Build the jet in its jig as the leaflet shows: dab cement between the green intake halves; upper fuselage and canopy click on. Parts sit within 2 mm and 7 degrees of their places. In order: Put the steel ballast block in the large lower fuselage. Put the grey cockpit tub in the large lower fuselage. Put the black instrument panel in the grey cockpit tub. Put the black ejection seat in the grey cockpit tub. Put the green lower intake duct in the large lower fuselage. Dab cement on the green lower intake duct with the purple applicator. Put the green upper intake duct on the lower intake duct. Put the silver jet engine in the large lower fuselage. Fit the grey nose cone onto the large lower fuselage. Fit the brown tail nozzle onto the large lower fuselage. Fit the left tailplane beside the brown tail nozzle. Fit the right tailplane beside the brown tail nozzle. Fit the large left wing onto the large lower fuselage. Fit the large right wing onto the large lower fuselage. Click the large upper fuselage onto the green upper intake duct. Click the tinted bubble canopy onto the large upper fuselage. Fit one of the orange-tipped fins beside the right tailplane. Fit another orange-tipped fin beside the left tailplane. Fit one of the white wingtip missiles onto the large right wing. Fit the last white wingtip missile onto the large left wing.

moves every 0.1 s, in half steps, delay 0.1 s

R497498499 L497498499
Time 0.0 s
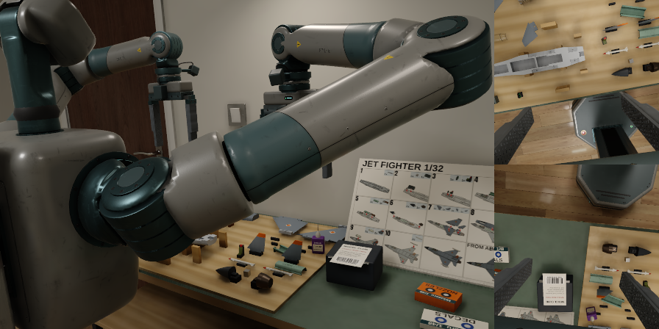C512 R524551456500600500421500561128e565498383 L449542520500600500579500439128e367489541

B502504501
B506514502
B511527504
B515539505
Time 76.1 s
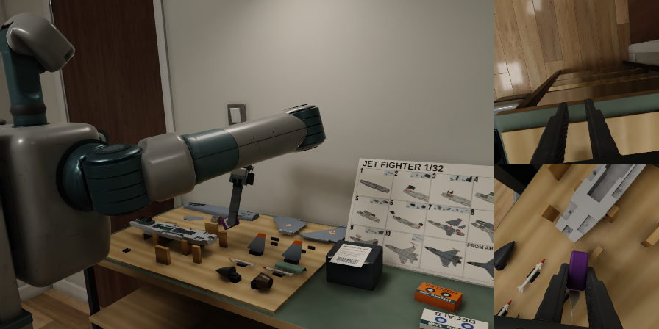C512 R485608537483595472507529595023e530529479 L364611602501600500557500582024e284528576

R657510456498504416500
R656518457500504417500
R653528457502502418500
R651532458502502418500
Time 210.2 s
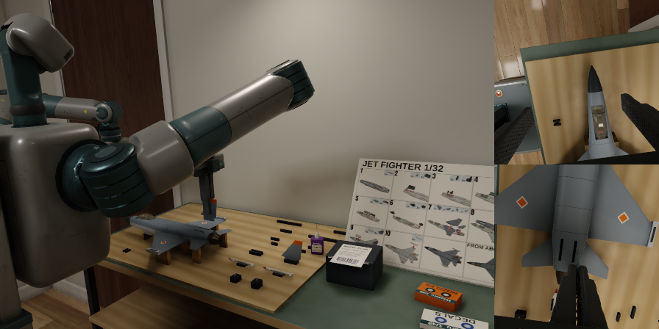C512 R464597537500600500557500582003e523504479 L386585574500600500557500582128e302508581

R484524501
hold
hold
R500498497
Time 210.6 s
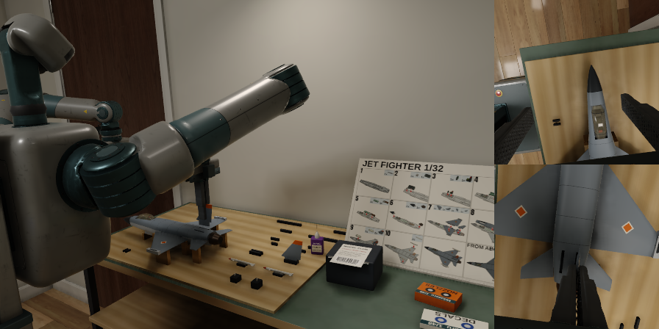C512 R461601538500600500557500582003e521506483 L386585574500600500557500582128e302508581

hold
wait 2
R502498496
hold
hold
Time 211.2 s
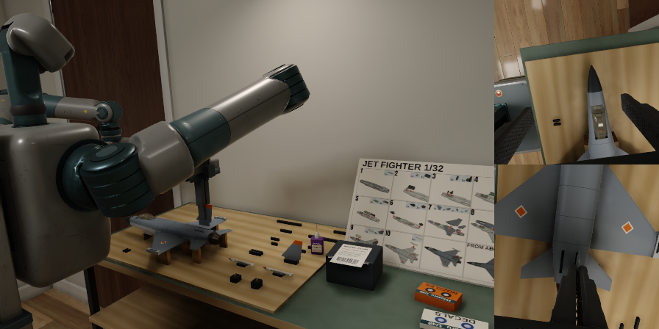C512 R462601537500600500557500582003e521506483 L386585574500600500557500582128e302508581

hold
hold
R498500497498498497500
R497502495494498492500
R497504495
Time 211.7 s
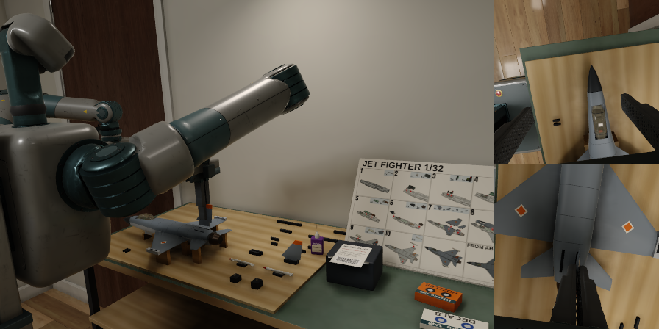C512 R461601537501600499557500582003e521506483 L386585574500600500557500582128e302508581

hold
R500502497
R502504496
R500506497
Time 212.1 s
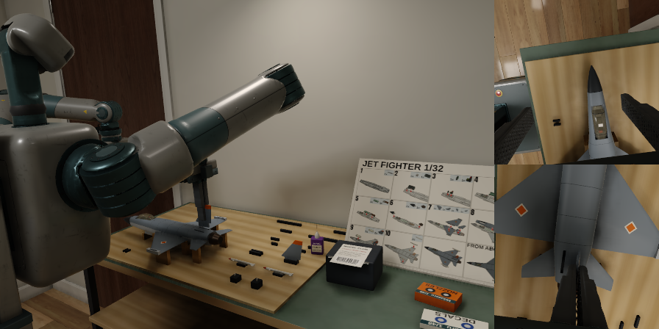C512 R461601537503600497556500583003e519505485 L386585574500600500557500582128e302508581

R500506497
hold
R500502497
R502502499
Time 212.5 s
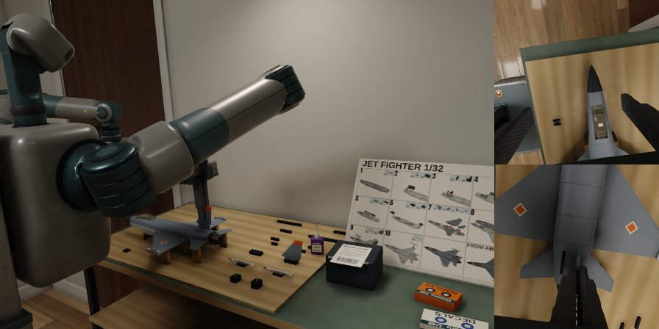C512 R461603537503600497557500583003e519506485 L386585574500600500557500582128e302508581

hold
R500504500
R499502498
R498502497502500503500
R501504494505500507500
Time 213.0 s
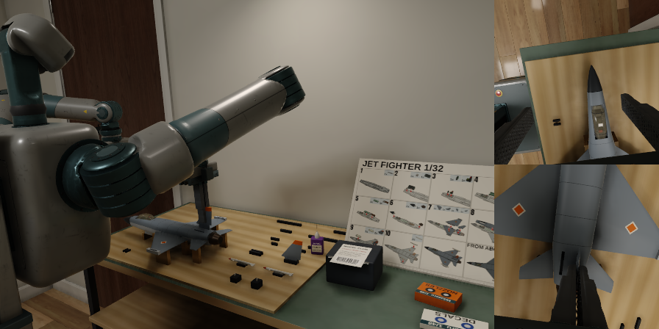C512 R461603537503600497557501582003e519507486 L386585574500600500557500582128e302508581

R502506496505502507500
R502506496505500507500
hold
hold
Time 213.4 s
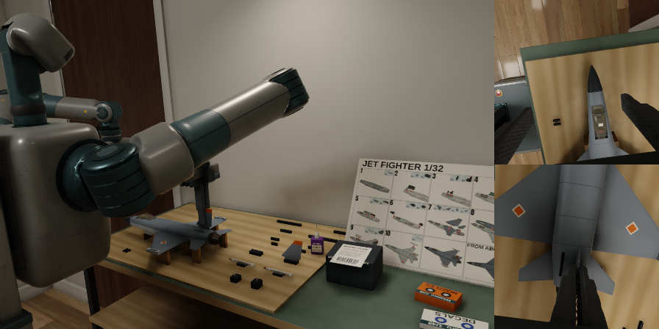C512 R461604537500600499557501582003e521508484 L386585574500600500557500582128e302508581

R500500497
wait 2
R500500497
R500504497
R500506497
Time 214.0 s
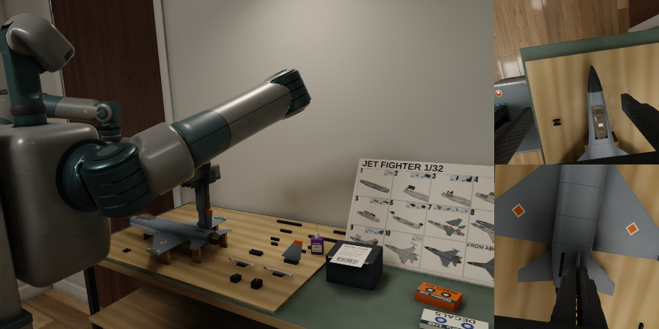C512 R461605537499600500557501582003e522509483 L386585574500600500557500582128e302508581

R500506497
hold
hold
hold
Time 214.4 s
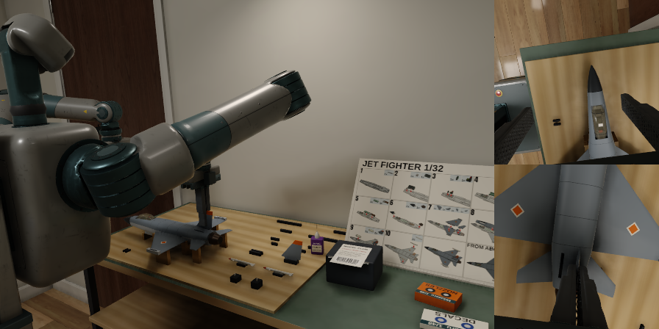C512 R461606537499600500557501582003e522509483 L386585574500600500557500582128e302508581

R500498497500500500516
hold
hold
hold
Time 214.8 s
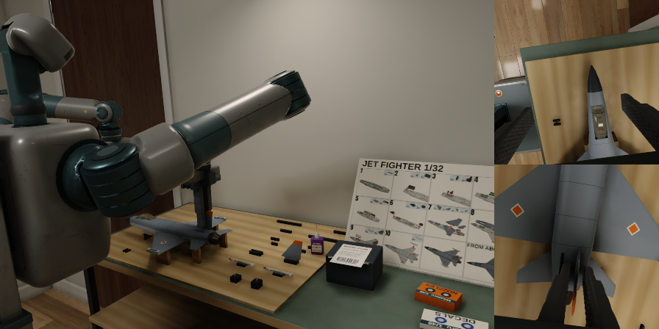C512 R461606537499600500557501582019e522509484 L386585574500600500557500582128e302508581

hold
R500488497
R500474497
R500446497
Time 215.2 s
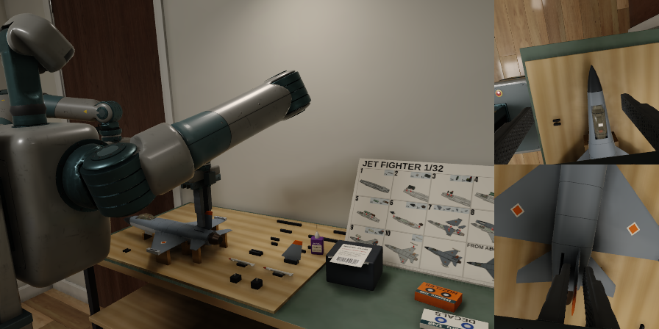C512 R461606537499600500557501582019e522509483 L386585574500600500557500582128e302508581

R500424497
R507412495e498454477
R515418490e504458471
R533442482e516470460
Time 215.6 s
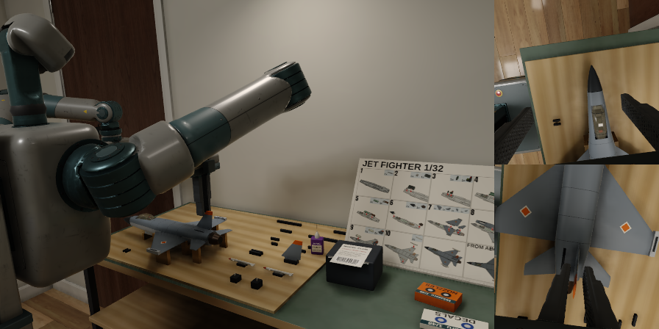C512 R462595537499600500557501582019e521503481 L386585574500600500557500582128e302508581

R552470473
R577502463
R596522455500502500500
R608534449
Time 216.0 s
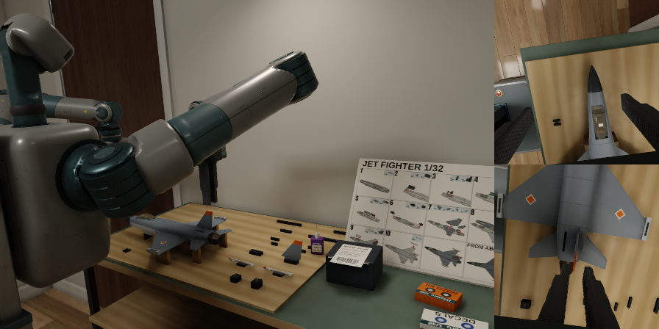C512 R469588534499600500557501582019e526500472 L386585574500600500557500582128e302508581

R614538447e559536413
R615540444e553536412
R615542444e547536411
R615542444
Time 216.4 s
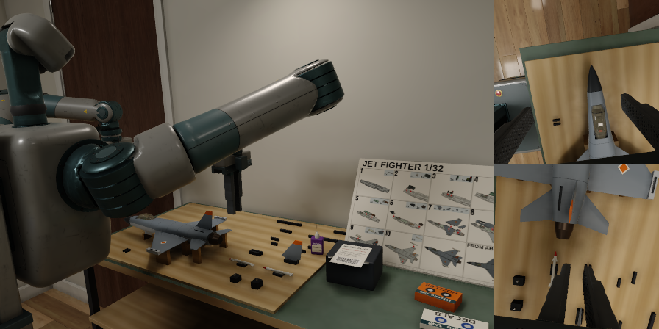C512 R488594525499600500557501582019e536506457 L386585574500600500557500582128e302508581

R616540446500500497500
R616540446
R611538449
R597534454e519530433
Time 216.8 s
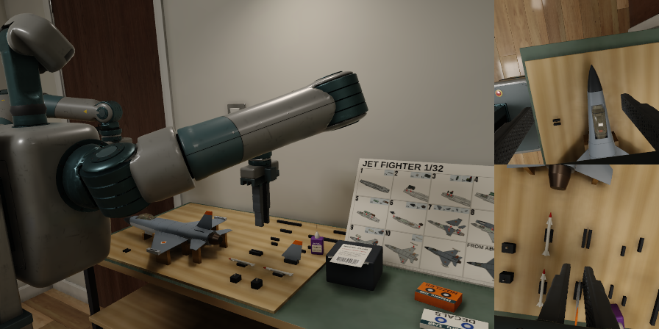C512 R508602517499600500557500582019e543513441 L386585574500600500557500582128e302508581

R579528462
R549518476
hold
R507500495
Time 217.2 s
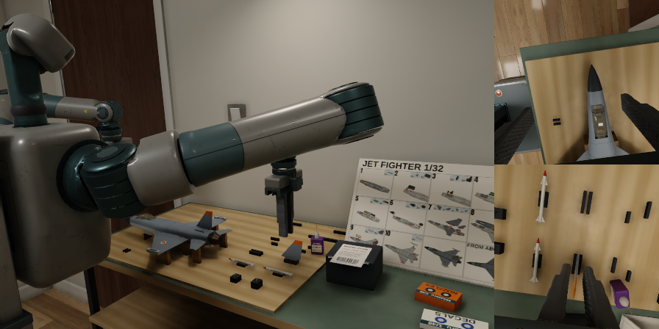C512 R522607510499600500557500582019e546518431 L386585574500600500557500582128e302508581

R500498497
hold
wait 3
R497498500
hold
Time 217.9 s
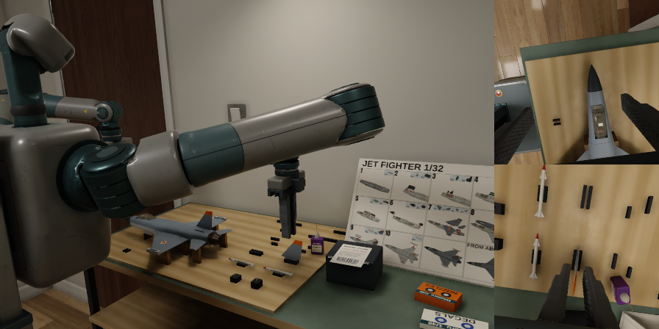C512 R523607510500600500557500582019e546518430 L386585574500600500557500582128e302508581

R497498500
hold
hold
R497520500
R497542500
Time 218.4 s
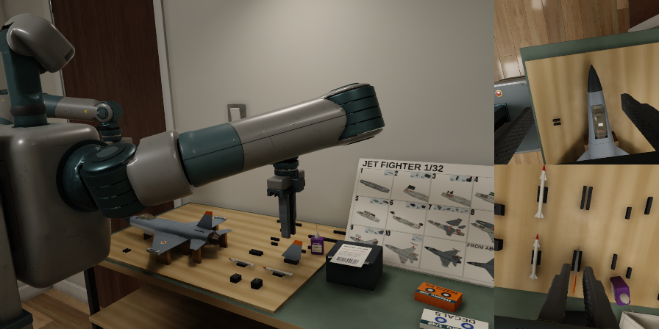C512 R523607510500600500557500582019e546518430 L386585574500600500557500582128e302508581

R499562498
R500564500
R499556498
R499540498e500514514
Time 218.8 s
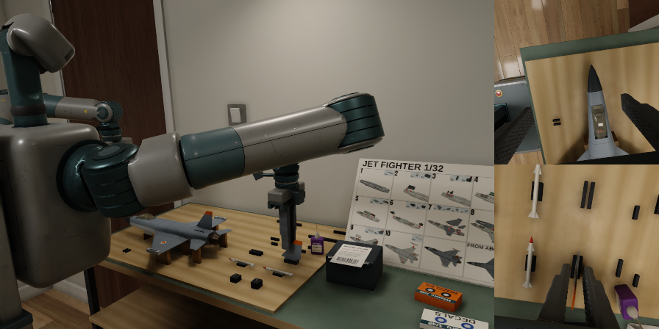C512 R523617510500600500557500582019e547522432 L386585574500600500557500582128e302508581

R499524498e499506513
Re498500511
hold
hold
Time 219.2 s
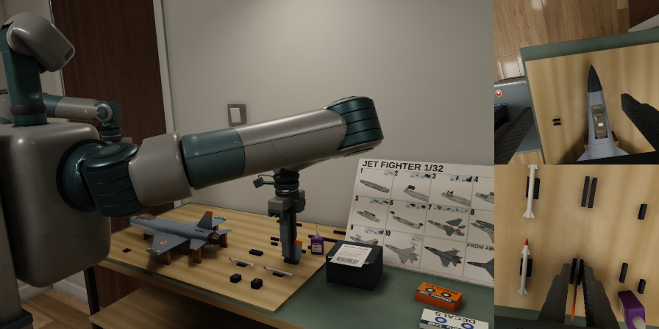C512 R523622510500600500557500582019e547524434 L386585574500600500557500582128e302508581

L499498498
hold
R499498498500500500496
hold
R499498498500500500496
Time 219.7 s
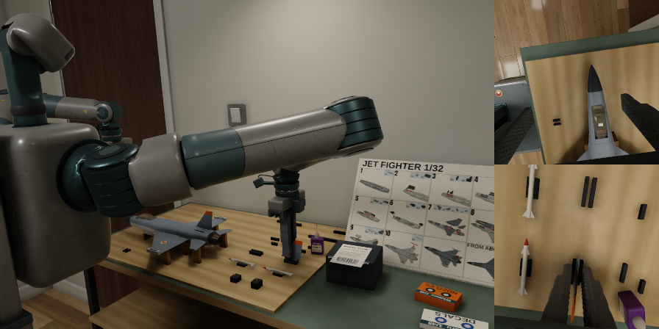C512 R523622510500600500557500582015e547524434 L386585574500600500557500582128e302508581

hold
R499498498500500500497
hold
R499498498500500500497
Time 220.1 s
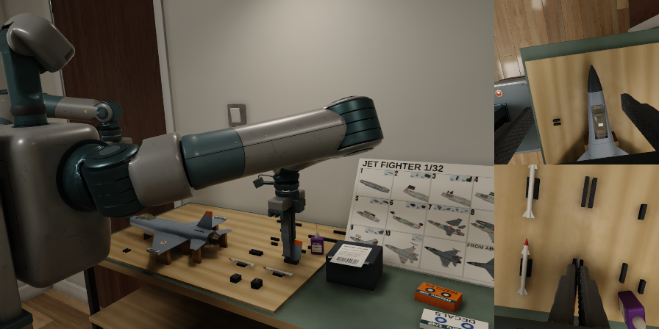C512 R523622510500600500557500582006e547524434 L386585574500600500557500582128e302508581

hold
hold
hold
R499492498
R499482498500500500506
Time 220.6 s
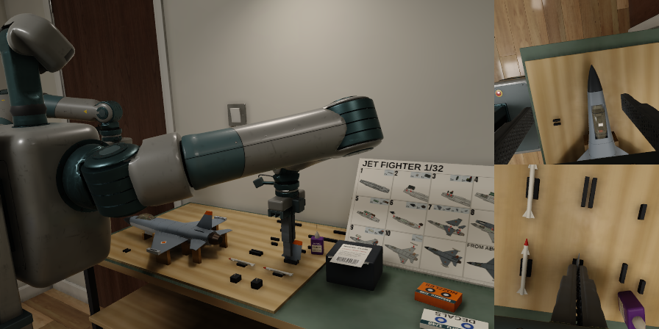C512 R523622510500600500557500582003e547524434 L386585574500600500557500582128e302508581

R494466499
R487450502
R465440510
R439438521
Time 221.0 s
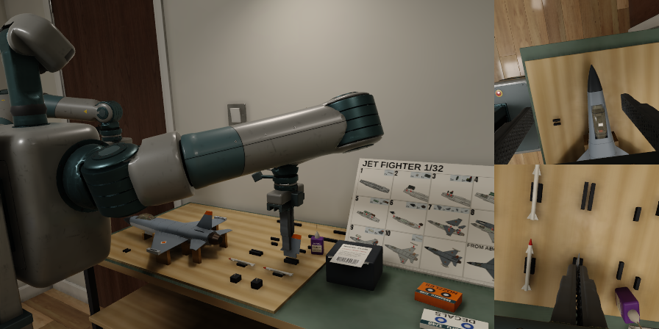C512 R521616510500600500557500582003e547522433 L386585574500600500557500582128e302508581

R414440531
R398440535
R390438538e472454576
R387436537e466450580
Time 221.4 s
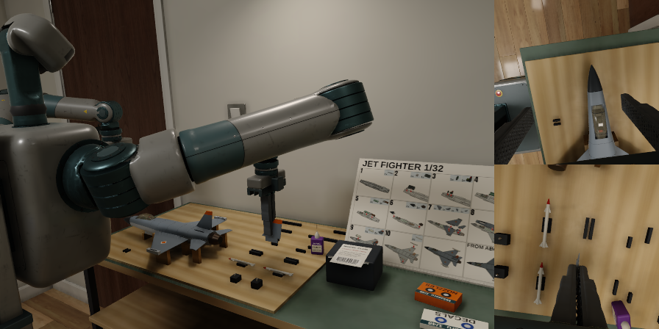C512 R507606516500600500557500582003e544516440 L386585574500600500557500582128e302508581

R386436536e459450585
R386438536e457452581
R387438537e452454582
R390438538e447454581
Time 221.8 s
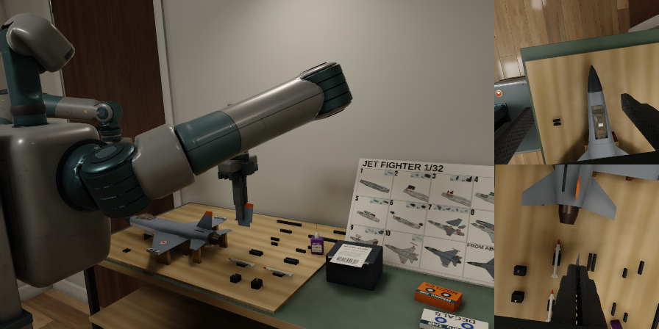C512 R488595522500600500557500582003e538507454 L386585574500600500557500582128e302508581

R390446535e444458581
R395460535e443466579
R398478532e445478578
R402498532e445492578
